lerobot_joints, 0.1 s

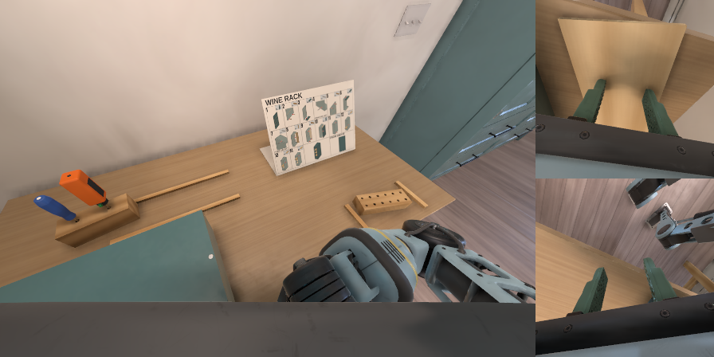R joints 74 19 -82 144 60 -115 51, 208 -62 105, -1 1 -100, -91 43 1, 50. L joints 76 130 -128 115 99 -2 -8, 17 618 20, 25 12 -96, -44 90 0, 50. Torso joints 428. Base. Head 0 50. Camera 180 -1 572, 64 0 -77, 0 -100 0
{"right_j1.pos": 74.0, "right_j2.pos": 18.7, "right_j3.pos": -82.5, "right_j4.pos": 143.6, "right_j5.pos": 60.3, "right_j6.pos": -115.0, "right_j7.pos": 50.6, "right_grip.pos": 45, "left_j1.pos": 75.6, "left_j2.pos": 130.4, "left_j3.pos": -128.3, "left_j4.pos": 114.5, "left_j5.pos": 99.0, "left_j6.pos": -2.5, "left_j7.pos": -8.2, "left_grip.pos": 46, "t1.pos": 427.8, "forward.pos": 0.0, "left.pos": 0.0, "turn_left.pos": 0.0, "pan.pos": 0.0, "tilt.pos": 50.0}

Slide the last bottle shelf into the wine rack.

{"right_j1.pos": 74.0, "right_j2.pos": 18.5, "right_j3.pos": -82.5, "right_j4.pos": 143.5, "right_j5.pos": 60.4, "right_j6.pos": -115.1, "right_j7.pos": 50.7, "right_grip.pos": 45, "left_j1.pos": 81.2, "left_j2.pos": 135.0, "left_j3.pos": -133.0, "left_j4.pos": 114.9, "left_j5.pos": 98.0, "left_j6.pos": -4.9, "left_j7.pos": -13.0, "left_grip.pos": 46, "t1.pos": 427.6, "forward.pos": -0.1, "left.pos": 0.0, "turn_left.pos": 0.0, "pan.pos": 0.1, "tilt.pos": 50.0}
